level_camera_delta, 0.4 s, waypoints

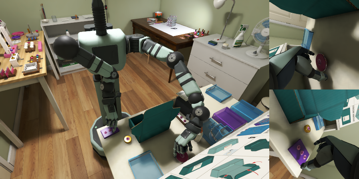R -127 614 454, -29 94 -19, 53 -1 -85, 49, tips 13 -3 104, 13 81 105, 5 37 63, -8 34 56. L 225 644 324, 15 91 -39, 93 1 36, 51, tips 13 4 104, 13 -82 106, 5 -37 62, -8 -34 56. Base. Camera 670, 0 63 77, 100 0 0

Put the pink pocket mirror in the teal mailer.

R500500500500500500501t500500500i500501500m500500500r500500500 L501515500500500499501t500500501i500500500m500500500r500500500 B500500500
